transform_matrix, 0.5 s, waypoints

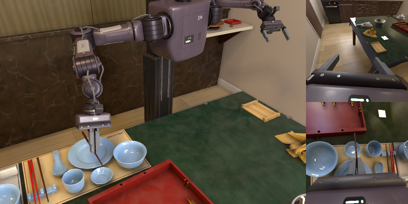R 299 -687 100, 37 -30 -88, -23 -95 23, 4. L 350 479 251, 74 -46 -50, -54 -84 -4, 110. Base. Camera 926 -972 695, -64 56 -53, 66 75 0
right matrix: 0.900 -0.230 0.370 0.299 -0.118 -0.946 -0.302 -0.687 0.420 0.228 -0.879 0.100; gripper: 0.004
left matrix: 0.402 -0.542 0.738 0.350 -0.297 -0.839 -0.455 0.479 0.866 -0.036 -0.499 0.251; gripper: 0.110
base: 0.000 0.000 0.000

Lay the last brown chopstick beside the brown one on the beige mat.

right matrix: 0.927 -0.228 0.299 0.253 -0.100 -0.917 -0.387 -0.823 0.362 0.328 -0.872 0.096; gripper: 0.000
left matrix: 0.403 -0.542 0.738 0.350 -0.296 -0.840 -0.455 0.479 0.866 -0.035 -0.499 0.251
